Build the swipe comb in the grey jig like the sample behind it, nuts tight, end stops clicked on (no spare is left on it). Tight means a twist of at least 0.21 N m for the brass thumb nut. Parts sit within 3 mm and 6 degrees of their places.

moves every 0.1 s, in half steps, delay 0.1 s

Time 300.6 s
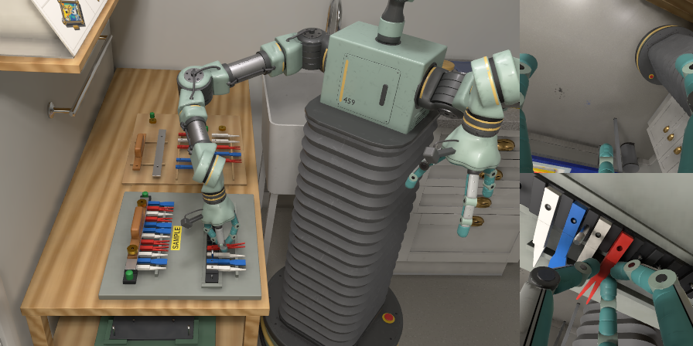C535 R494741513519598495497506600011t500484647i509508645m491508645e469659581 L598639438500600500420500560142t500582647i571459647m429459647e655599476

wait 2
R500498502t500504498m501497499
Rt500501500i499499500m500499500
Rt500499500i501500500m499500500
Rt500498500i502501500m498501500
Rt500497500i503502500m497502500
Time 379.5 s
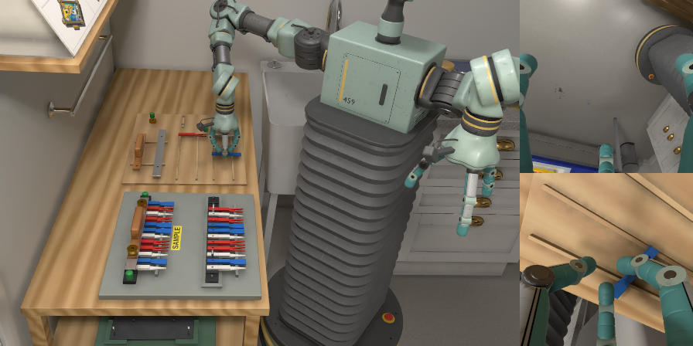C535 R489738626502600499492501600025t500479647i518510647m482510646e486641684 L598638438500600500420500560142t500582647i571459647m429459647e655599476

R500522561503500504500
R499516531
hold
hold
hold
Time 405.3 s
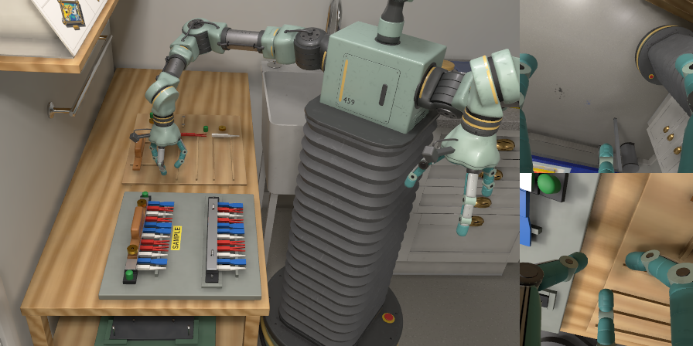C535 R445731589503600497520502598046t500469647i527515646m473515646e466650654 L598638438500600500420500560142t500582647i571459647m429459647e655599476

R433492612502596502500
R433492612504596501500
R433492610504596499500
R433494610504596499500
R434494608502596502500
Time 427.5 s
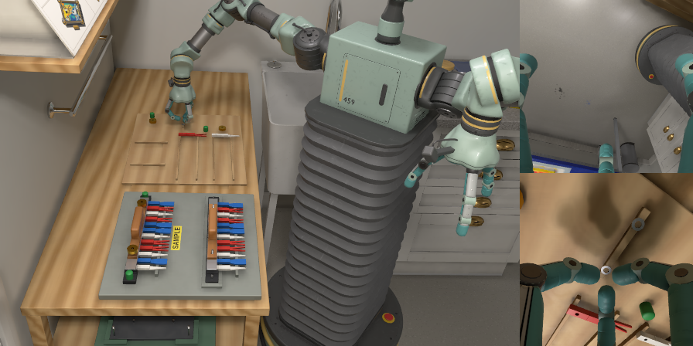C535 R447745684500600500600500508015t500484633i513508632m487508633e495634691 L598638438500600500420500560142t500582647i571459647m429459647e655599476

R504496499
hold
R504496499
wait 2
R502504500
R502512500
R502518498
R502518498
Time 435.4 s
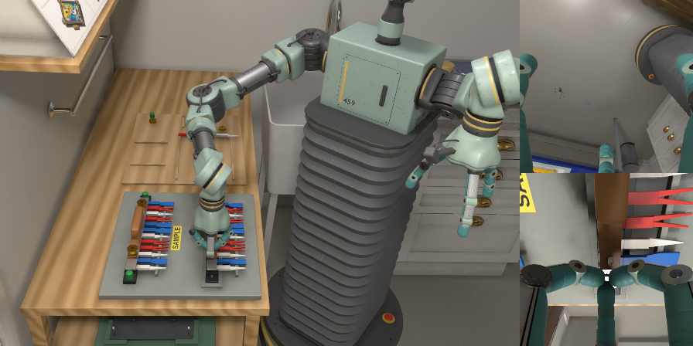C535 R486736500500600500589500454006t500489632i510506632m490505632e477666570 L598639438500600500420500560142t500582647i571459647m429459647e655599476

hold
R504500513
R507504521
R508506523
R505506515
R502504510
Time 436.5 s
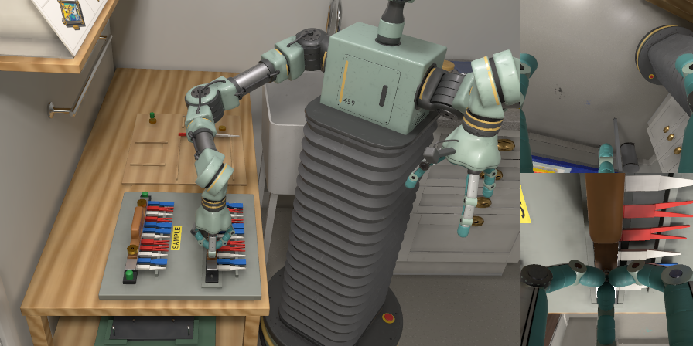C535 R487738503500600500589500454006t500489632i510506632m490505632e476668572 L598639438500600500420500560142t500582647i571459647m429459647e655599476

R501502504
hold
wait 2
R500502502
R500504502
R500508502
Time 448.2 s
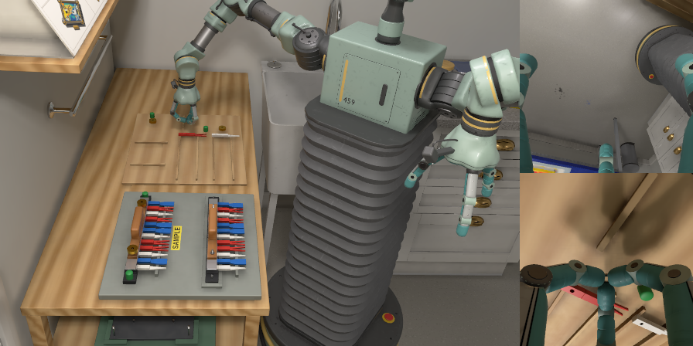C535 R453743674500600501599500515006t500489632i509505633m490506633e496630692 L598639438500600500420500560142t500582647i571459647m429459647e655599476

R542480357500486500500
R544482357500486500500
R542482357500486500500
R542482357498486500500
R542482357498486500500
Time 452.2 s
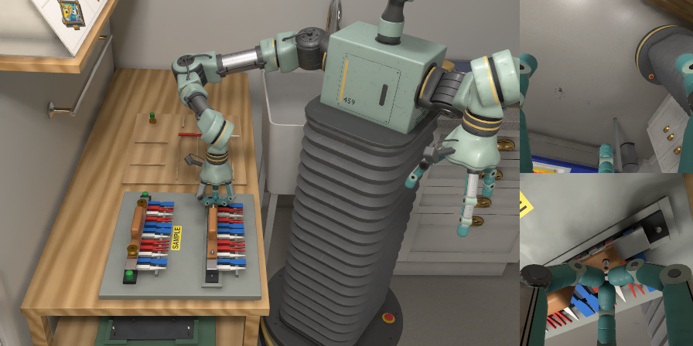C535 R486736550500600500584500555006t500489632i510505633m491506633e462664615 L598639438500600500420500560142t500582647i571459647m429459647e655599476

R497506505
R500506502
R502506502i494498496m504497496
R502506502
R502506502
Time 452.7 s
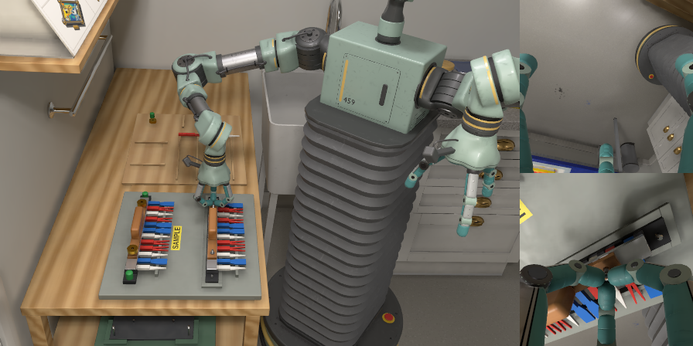C535 R485738550500600500584500555006t500489632i510505633m490506633e462665616 L598639438500600500420500560142t500582647i571459647m429459647e655599476

R500504502
hold
hold
hold
hold
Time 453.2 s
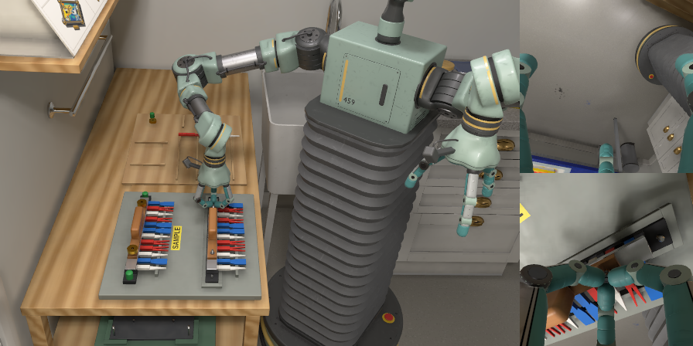C535 R485739550500600500584500555006t500489632i509505632m490506632e462666616 L598639438500600500420500560142t500582647i571459647m429459647e655599476

R502502502
R502506502
R500508502
R500508502t500502499i497498498m504498498
Rt500501499i499499499m501499499
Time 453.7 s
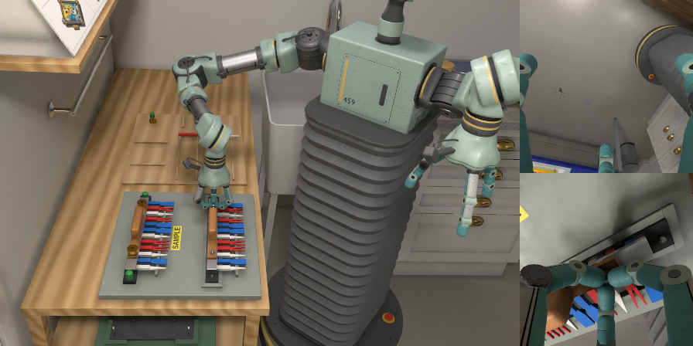C535 R485740550500600500584500555006t500489632i509505632m490506632e463666616 L598639438500600500420500560142t500582647i571459647m429459647e655599476

Rt500499500i501500500m499500500
Rt500498500i502501500m498501500
Rt500496500i503502500m497502500
Rt500495500i504503500m497502500
hold
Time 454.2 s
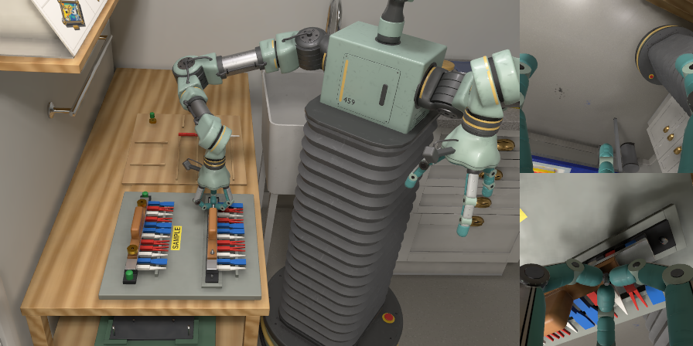C535 R485740550500600500584500555011t500486632i511507632m488507632e463666616 L598639438500600500420500560142t500582647i571459647m429459647e655599476

hold
Rm499501500
R502492502i501500500
R502486502
R500474502
R500466502
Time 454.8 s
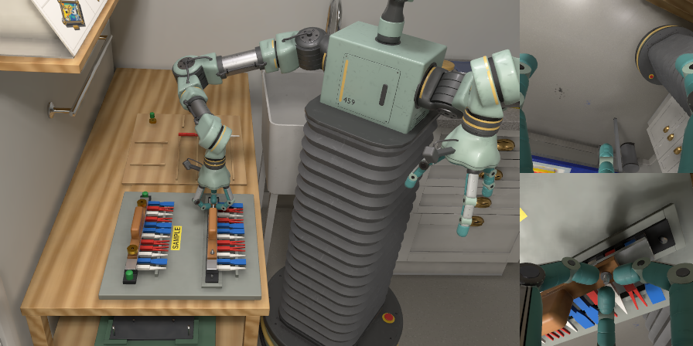C535 R485740550500600500584500555017t500483632i514508632m486508632e463666616 L598639438500600500420500560142t500582647i571459647m429459647e655599476

R500462502
R500462502
hold
hold
R502492502
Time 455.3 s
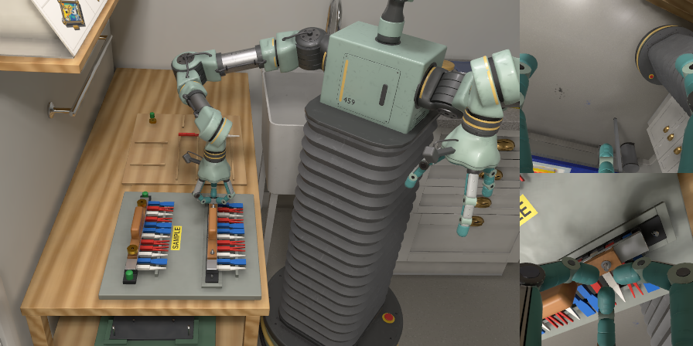C535 R485734550500600500584500555017t500483632i514508632m486508632e462663616 L598639438500600500420500560142t500582647i571459647m429459647e655599476

hold
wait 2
Rt500500501i500500501
Rt500492506i507504506m493504506
Rt500476514i524514515m476514515
Rt500454515i542524515m458524515
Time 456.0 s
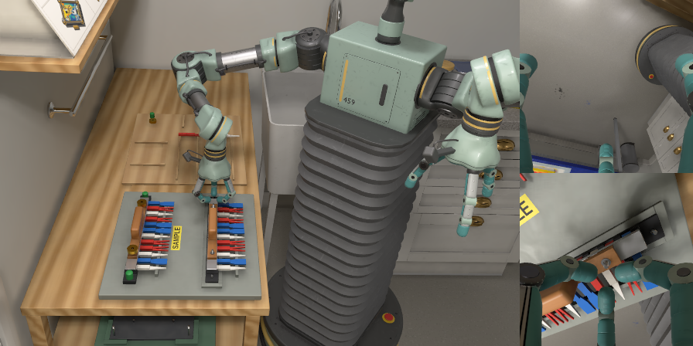C535 R485733550500600500584500555027t500478637i518511637m482511637e462663616 L598639438500600500420500560142t500582647i571459647m429459647e655599476

Rt500448507i543525507m457525507
Ri534519499m466520499
Rt500480497
hold
Rm498501499
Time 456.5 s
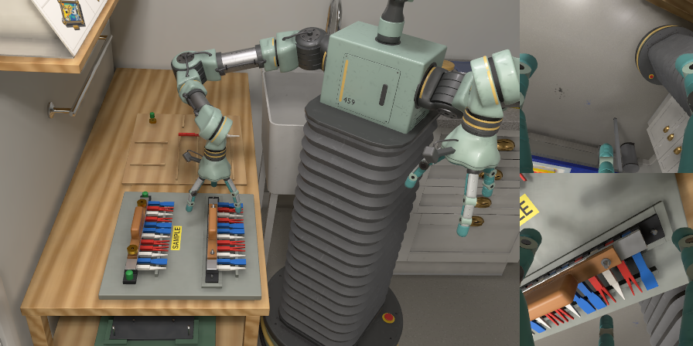C535 R485733550500600500584500555142t500420647i570540647m430541647e462663616 L598639438500600500420500560142t500582647i571459647m429459647e655599476

hold
R500494502t500506500i496498500m503498500
R499478508t500513500i490495500m510494500
R501462520m510494500
R500460549500496500500t500509499i491495499m509495499
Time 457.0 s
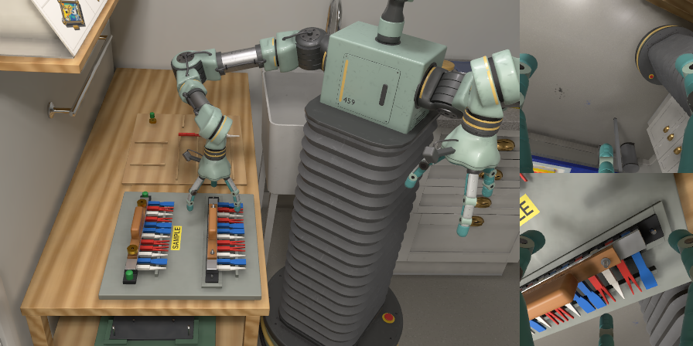C535 R485732551500600500584500555130t500428647i564537647m436537647e462663616 L598639438500600500420500560142t500582647i571459647m429459647e655599476

R501470581500492500500t500506499i491495499m509495499
R500486613500488500500t500505500i491495500m510494500
R500500638500486500500t500505500i490494500m511494500
R500508650500484500500t500506500i490494500m511494500
R501512656500484500500t500508500i490494500m511494500
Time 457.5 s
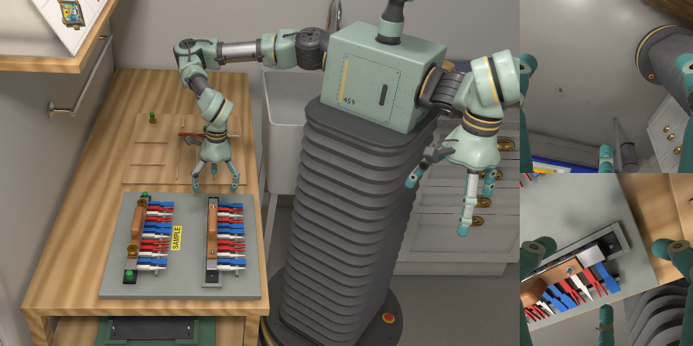C535 R485728568500600500580500560101t500438647i549529647m452528646e461658631 L598639438500600500420500560142t500582647i571459647m429459647e655599476

R501512656502482500500t500508500i490494500m511494500
R503512658502482500500t500508500i490494500m510494500
R503512658502482500500t500508500i490494500m510494500
R503510658500484500500t500509500i489494500m510494500
R501510656500484500500t500512500i489494500m510494500
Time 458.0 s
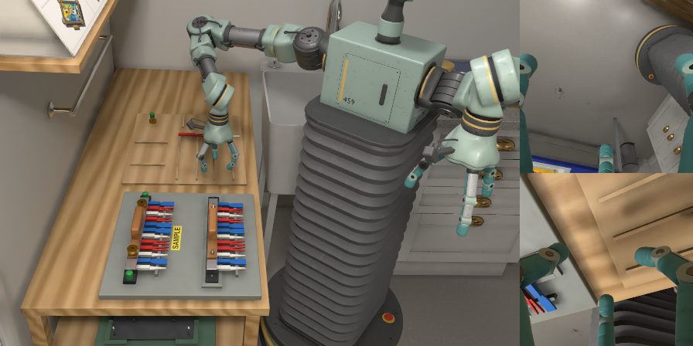C535 R485731597500600500573500568069t500451646i534520647m467519646e469650660 L598639438500600500420500560142t500582647i571459647m429459647e655599476

R501510656500484500500t500512500i491495500m504498500e582422616
R501510656500482500500t500512500i495497500m504498500e588422603
R501512656500482500500t500512500i497498500m503498500e593424596
R501512656500482500500t500501499i496498498m504497499
R503512658500484500500t500503498i492495497m509495497
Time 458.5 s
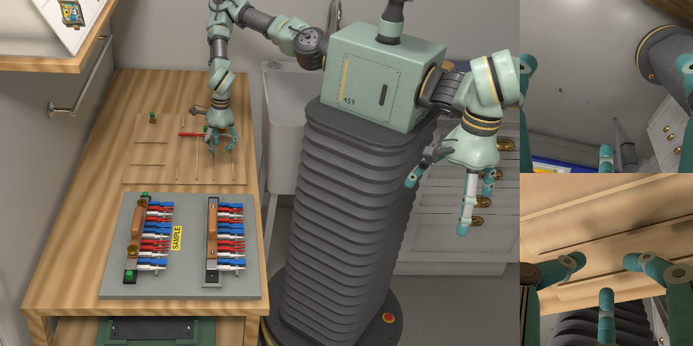C535 R484734627500600500565500576042t500469647i524514647m476514646e485635682 L598639438500600500420500560142t500582647i571459647m429459647e655599476

R503512658500484502500t500501500i499500500m500499500
R501512658500484502500t500505500i498499500m502499500
R501510656502484502500t500505499i497498499m503499499
R501510656502484500500t500501501i503502501m498502501
R502512650502484500500t500500501i501501500m499500500
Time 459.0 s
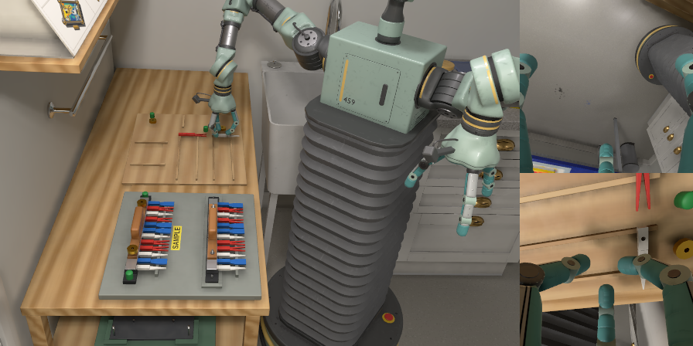C535 R485737656500600500556500583031t500473645i519511645m481511645e501621693 L598638438500600500420500560142t500582647i571459647m429459647e655599476

R500514640500484500500t500500501i504503501m496502501
R500520609
R500524577500492502500m498501501
R501520544e496512503
Re498510502
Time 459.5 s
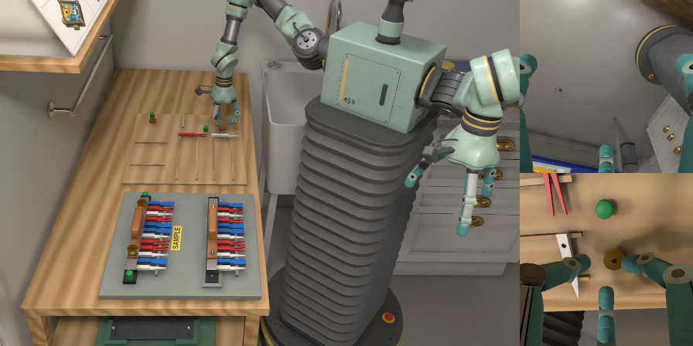C535 R485740679500600500549500587037t500473646i523514646m477513646e504615693 L598638438500600500420500560142t500582647i571459647m429459647e655599476

hold
hold
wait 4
R502498500
hold
hold
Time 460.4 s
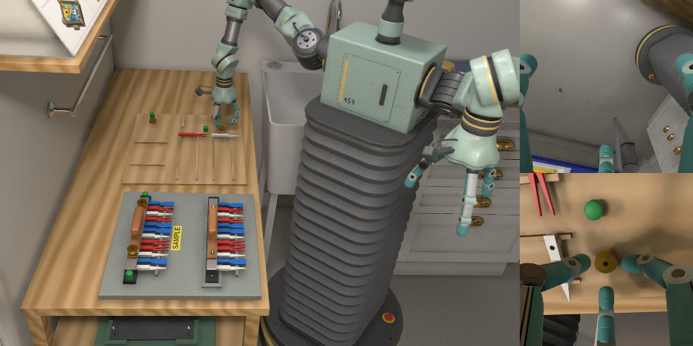C535 R485742680499600500549500587038t500473646i523514646m477513647e504616693 L598638438500600500420500560142t500582647i571459647m429459647e655599476

R502512498
R502524498500500498500
R500530498
R500526502
R500518502
R502512502
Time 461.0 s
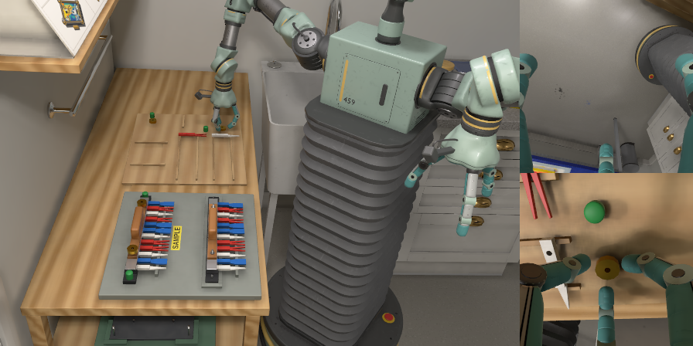C535 R485745680500600500549500587038t500473646i523514646m477513647e501620693 L598638438500600500420500560142t500582647i571459647m429459647e655599476

hold
hold
hold
hold
Rt500504500i498498500m504498500
Ri497498500
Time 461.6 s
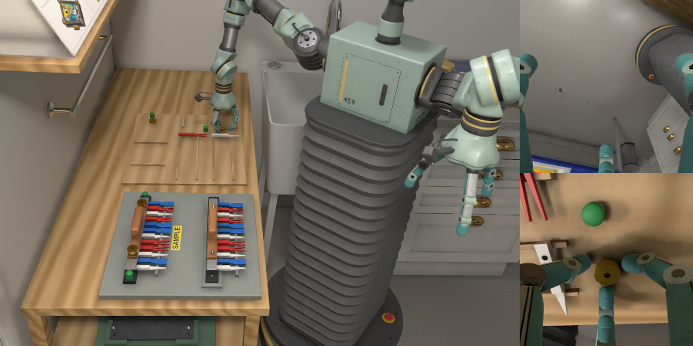C535 R485747680500600500549500587038t500473646i523514646m477513647e501621693 L598638438500600500420500560142t500582647i571459647m429459647e655599476

Rt500504500m504498500
Rt500504500i497498500m504497500
Rt500504500i497498500m504497500
Rt500504500i497498501m504497500
Rt500504501i497498501m505497500
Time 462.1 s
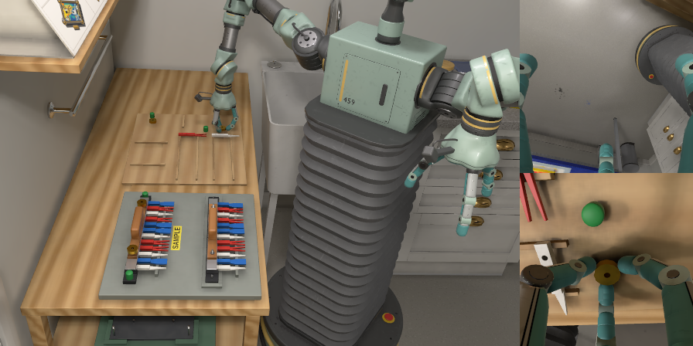C535 R485747680500600500549500587026t500480646i519511646m482510647e501621693 L598638438500600500420500560142t500582647i571459647m429459647e655599476

Rt500501499i499499499m503499498
Rt500504497i494497496m507497496
Rt500506496i491495495m509495495
Ri492496496m508495496
Rt500505498
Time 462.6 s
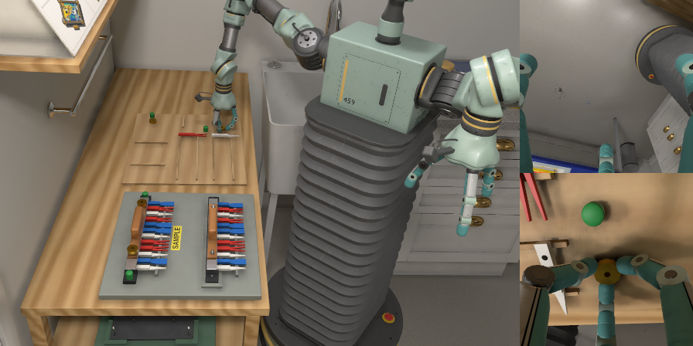C535 R485747680500600500549500587022t500481646i518510646m484509646e501621693 L598639438500600500420500560142t500582647i571459647m429459647e655599476

Rt500504499i494497498m506496498
Rt500503499i495498498m505497498
hold
hold
R503480491
R503462479500498500500
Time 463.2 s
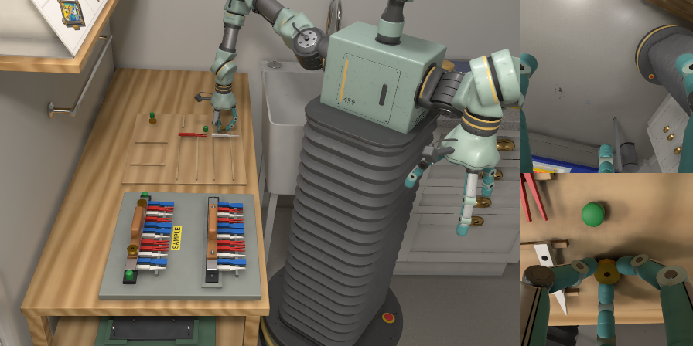C535 R485747680500600500549500587023t500481646i518510646m484509647e501621693 L598638438500600500420500560142t500582647i571459647m429459647e655599476

R503452447500492500500
R504454412500486500500
R505464380498480500500
R506472361500476502500
R506476353500474502500
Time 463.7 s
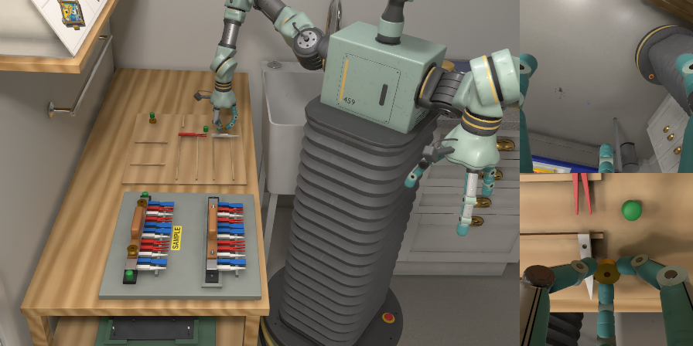C535 R485741669501600500544499590023t500481646i518510646m484509647e502618693 L598638438500600500420500560142t500582647i571459647m429459647e655599476

R506478349500472502500
R506476349498472500500
R505478347498472500500
R505478347498472500500
R507478347500472500500
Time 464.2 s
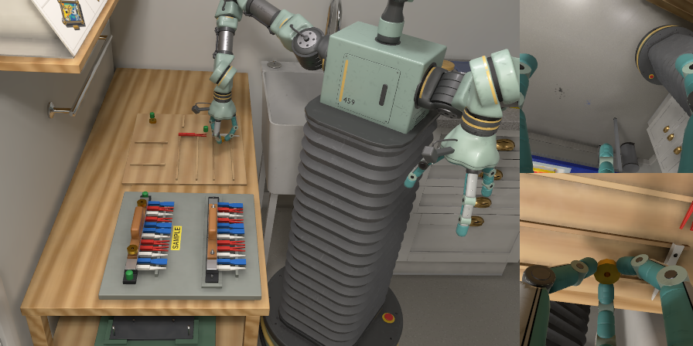C535 R485737641500600500527500596023t500481646i518510646m484509647e492626687 L598639438500600500420500560142t500582647i571459647m429459647e655599476

R507478347500474500500
R507478347500474500500
R507478347500474500500
R506478349500472500500
R506476349500472500500e432588371
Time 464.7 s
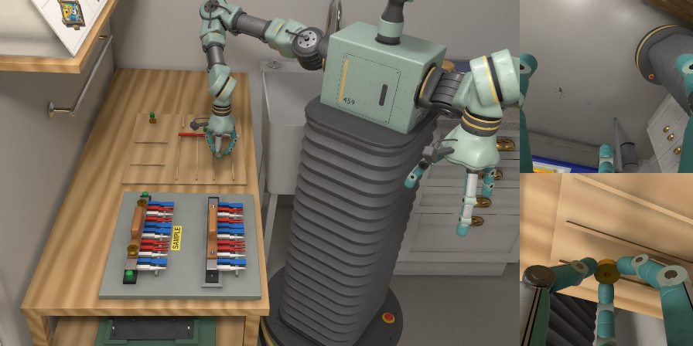C535 R486733611500600500510499600023t500481646i518510646m484509647e476642673 L598639438500600500420500560142t500582647i571459647m429459647e655599476

R505476347498472500500e439574360
R507476347498472500500
R507478347498474500500
R508478349500474502500
R507478347500474502500
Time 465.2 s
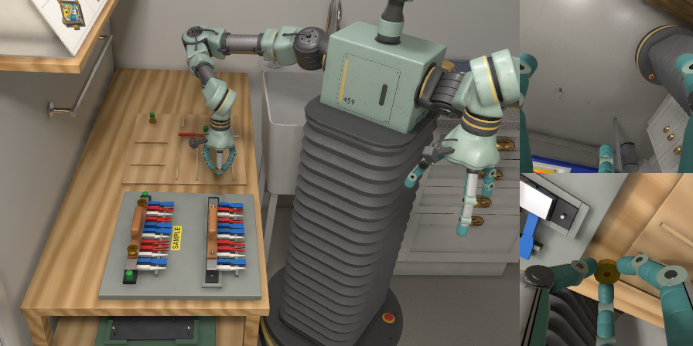C535 R487730582501600500491500600023t500481646i518510646m484509647e465656648 L598639438500600500420500560142t500582647i571459647m429459647e655599476

R507478347500472502500
R507480347500472500500
R507484347498472500500
R506486349498472500500
R506490349498472500500
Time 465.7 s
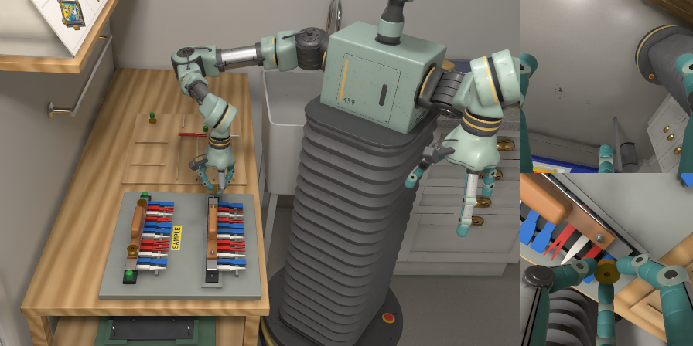C535 R488726553500600501474499596023t500481646i518510646m484509647e461661618 L598639438500600500420500560142t500582647i571459647m429459647e655599476

R506492349500472500500
R505494347500474500500
R506496349500474500500t500504498i494496497m506497497
R505498355498474500500t500505498m507497497
R505502369498476500500t500506498i493495497m507496497
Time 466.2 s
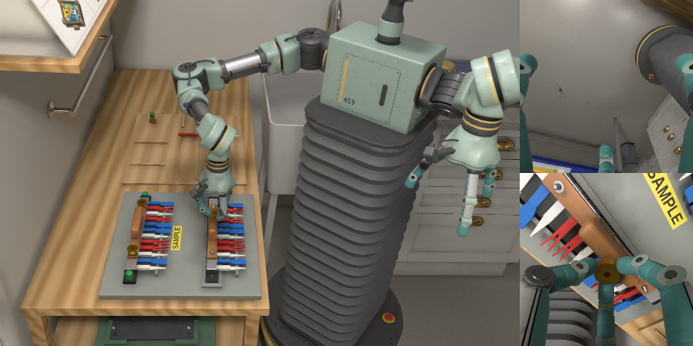C535 R488726524500600501457499590023t500481646i518510646m484509646e466660590 L598639438500600500420500560142t500582647i571459647m429459647e655599476

R504514402
R504522435498490502500i492496497
R503520467
Rt500503499i494497498m504497498
hold
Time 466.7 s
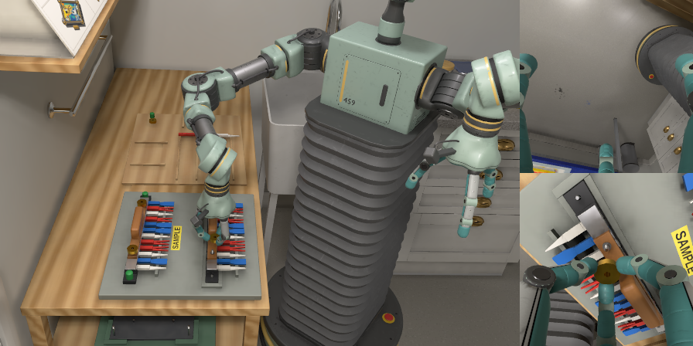C535 R489728505500600501447499585022t500481646i518510646m484509646e474660573 L599639438500600500420500560142t500582647i571459647m429459647e655599476

hold
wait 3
R499498504
hold
hold
R494504501500500498500
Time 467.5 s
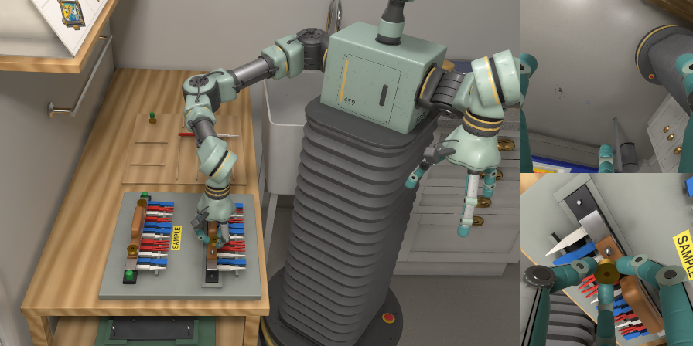C535 R489729504500600501447499585023t500481646i518510646m484509647e474661573 L599639438500600500420500560142t500582647i571459647m429459647e655599476

R491512497499500496500
R491518495
R493518497
R496516501
R498510502
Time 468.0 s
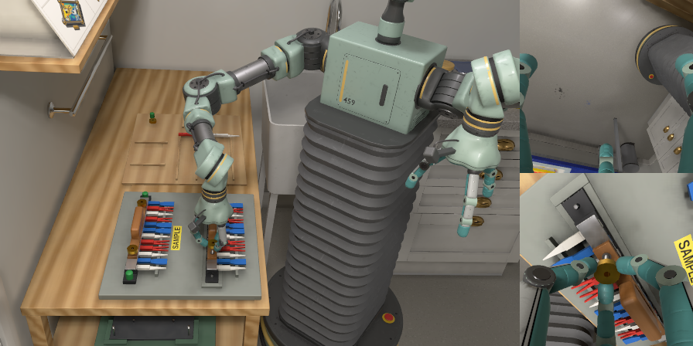C535 R488732503501600500447500585023t500481646i518510646m484509647e475662572 L598639438500600500420500560142t500582647i571459647m429459647e655599476

R501508504
R501506504
R501506504
R500504502
hold
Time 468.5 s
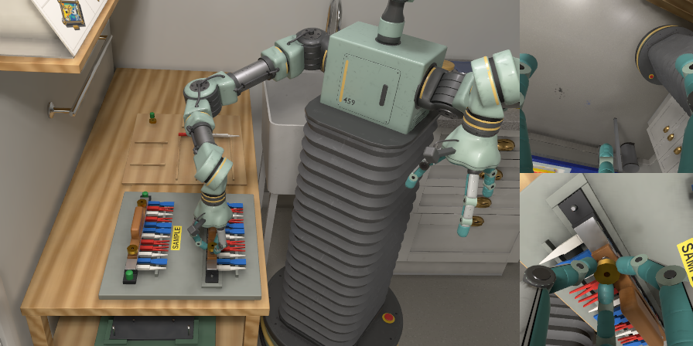C535 R488734503501600500447500585023t500481646i518510646m484509646e475664572 L598639438500600500420500560142t500582647i571459647m429459647e655599476

Rt501505498i494497497
Ri493496496m506497497
Rt501506498m507496497
Ri493495497
hold
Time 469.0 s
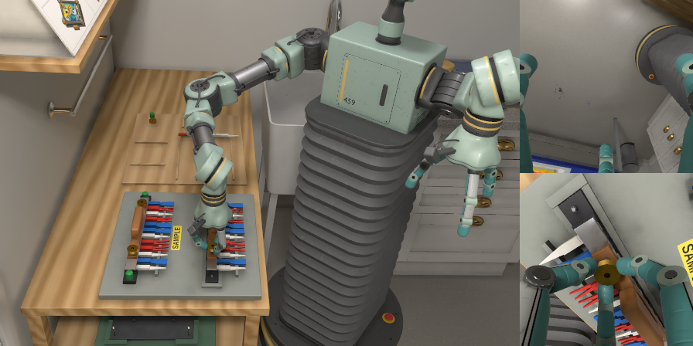C535 R488734503501600500447500585022t500481646i517510645m484509646e475664572 L599639438500600500420500560142t500582647i571459647m429459647e655599476

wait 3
R501502504
hold
hold
R501488506
R501476508
R504468513
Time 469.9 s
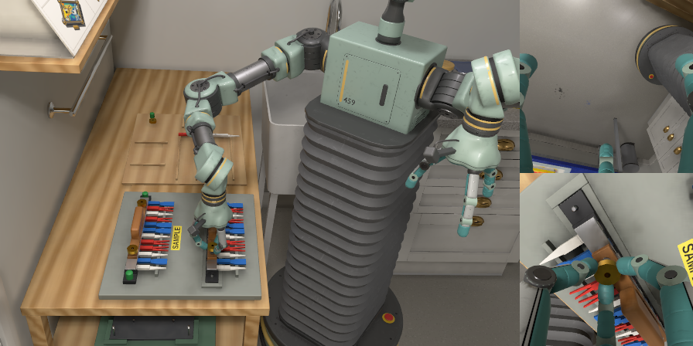C535 R488734503501600500447500585022t500481646i518510646m484509646e475664572 L599639438500600500420500560142t500582647i571459647m429459647e655599476

R507466517t500503498i494497497m504498498
hold
hold
R501492506i495497498
hold
